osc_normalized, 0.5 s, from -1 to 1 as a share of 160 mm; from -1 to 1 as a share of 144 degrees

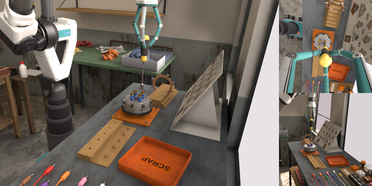R 505 6 315, 2 -2 -100, 95 -32 2, 26, tips 0 -20 199, 15 10 197, -17 11 199. Base. Camera 848 -803 482, -37 84 -40, 91 42 4

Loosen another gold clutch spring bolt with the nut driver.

[0.018, 0.008, -0.029, -0.001, 0.000, -0.344, 0.87, 0.000, 0.000, 0.000, 0.000, 0.000, 0.000, 0.000, 0.000, 0.000, 0.000, 0.000, 0.000]
